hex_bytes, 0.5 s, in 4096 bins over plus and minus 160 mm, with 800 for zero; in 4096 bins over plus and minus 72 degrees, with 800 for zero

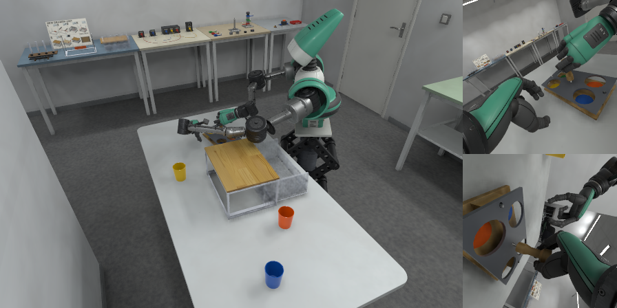R -81 824 1435, -46 53 72, -83 3 -56, 1, tips 14 38 123, 23 56 124, 6 53 123, -11 43 56, -22 42 51. L -181 834 1314, 24 93 29, 11 27 -96, 44, tips 15 -17 124, 24 -76 126, 7 -76 125, -10 -40 66, -21 -39 59. Base. Camera 930, -1 59 81, 100 2 0

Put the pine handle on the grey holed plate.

8048107F0800800800FFF80080080080080080080080080080080080080080080080080080080080080088B800800800800800800800800800800800800800800800800800800
